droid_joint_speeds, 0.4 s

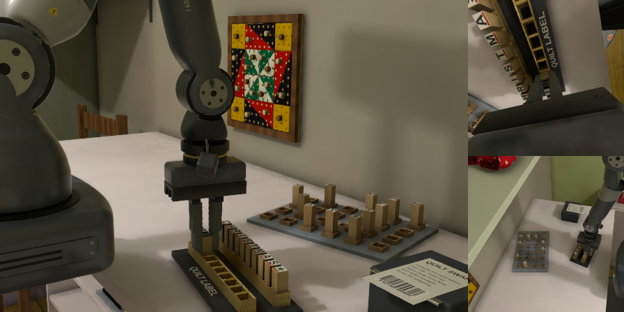R joints 10 40 127 2 13 -91, 316 -45 49, 0 0 -100, -98 19 0, 15. Torso joints 580. Base. Camera -77 -730 351, 53 82 -21, 84 -54 1

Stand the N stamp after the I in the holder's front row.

[0.00, 0.00, 0.00, -0.01, 0.00, 0.01, 0.73, 0.000, 0.000, 0.000, 0.000]
